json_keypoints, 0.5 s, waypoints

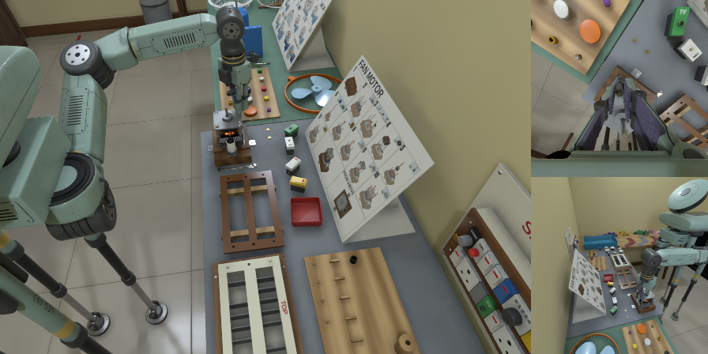R 583 381 131, 0 0 -100, 59 -80 0, 14. Base. Camera 571 -477 770, 6 66 -75, 99 -14 -4
{"arm": {"points": [583.7, 380.8, 251.0, 573.2, 394.9, 131.1, 593.6, 367.3, 130.9]}, "base": [0.0, 0.0, 0.000]}

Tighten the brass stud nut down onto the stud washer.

{"arm": {"points": [577.7, 384.0, 250.2, 560.8, 380.4, 130.2, 594.4, 387.4, 130.1]}, "base": [0.0, -0.1, 0.000]}
